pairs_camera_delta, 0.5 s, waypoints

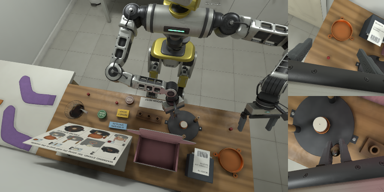R 178 118 850, 22 72 66, -92 38 -11, 17. L 485 140 640, 6 85 52, -100 4 5, 110. Base. Camera 889, -6 -40 -91

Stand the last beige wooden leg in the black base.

R: position x=+0 y=+1 z=+2 rotation rx=+0.6 ry=+0.3 rz=-0.1 grip=-17 | L: position x=+7 y=+33 z=+13 grip=-34 | base forward=+0 left=+0 turn_left=+0.0
